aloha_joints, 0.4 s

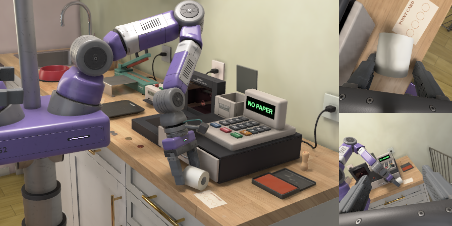R joints 14 26 -4 105 62 88 56, 430 -106 379, -1 100 -7, 98 -1 -18, 94. L joints -94 -49 -129 139 49 -48 92, 314 359 28, 31 14 -94, 40 -92 0, 68. Torso joints 372. Camera 1289 -206 606, -84 43 -33, 45 89 2
[-1.646, -0.855, -2.251, 2.431, 0.849, -0.832, 1.606, 0.72, 0.247, 0.456, -0.075, 1.834, 1.074, 1.539, 0.972, 1.00, 0.372]

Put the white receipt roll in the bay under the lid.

[-1.640, -0.770, -2.189, 2.442, 0.979, -0.823, 1.627, 0.72, 0.247, 0.456, -0.075, 1.835, 1.074, 1.540, 0.972, 1.00, 0.372]
